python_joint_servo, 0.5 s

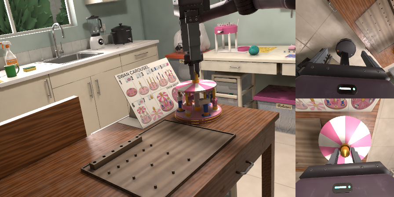R joints 93 58 -116 36 -76 20 96, 489 -628 210, 0 0 -100, -43 -90 0, 39. L joints 149 30 -126 106 -77 46 167, 444 159 478, 0 0 -100, 21 -98 0, 110. Torso joints 806. Base. Camera 399 797 586, 23 -92 -31, -97 -20 -13
right.servo_j([1.620, 1.008, -2.026, 0.631, -1.334, 0.344, 1.672])
right.gripper.move(0.039)
left.servo_j([2.603, 0.532, -2.198, 1.853, -1.343, 0.809, 2.912])
left.gripper.move(0.110)
torso.move(0.806)
base.move(0.000, 0.000, 0.000)

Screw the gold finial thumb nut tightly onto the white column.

right.servo_j([1.748, 0.999, -2.316, 0.733, -1.215, 0.491, 0.718])
left.servo_j([2.603, 0.531, -2.198, 1.852, -1.343, 0.810, 2.911])
